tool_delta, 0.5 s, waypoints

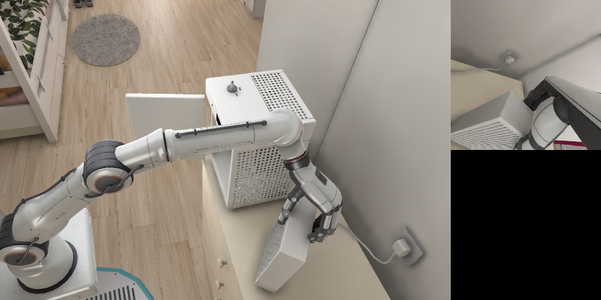R 265 783 443, -13 94 -31, 92 -1 -40, 62, tips 7 0 177, 31 82 180, 5 85 181, -20 87 176, -39 80 155. Camera 1031, 4 74 67, 100 -5 0

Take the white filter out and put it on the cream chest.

R502502503499501501485t496525501i499490497m501488494r502487495l501500500
